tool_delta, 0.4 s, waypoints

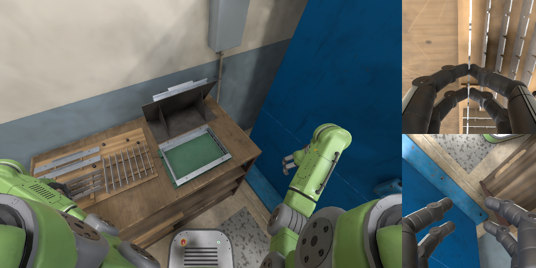R 420 654 288, 0 100 0, -97 0 22, 40, tips 18 -28 146, 18 28 147, -18 28 147, -18 -28 147. L -544 660 160, -1 100 0, -44 0 90, 0, tips 18 5 145, 18 -6 145, -18 -6 146, -18 5 145. Base. Head 0 53. Camera 762, 1 80 60, 100 -1 0

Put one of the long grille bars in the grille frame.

R500500500500500500501t500500500i500500500m500500500r500500500 L358519490500500498500t500473481i500538471m500539470r500461470 B500500500
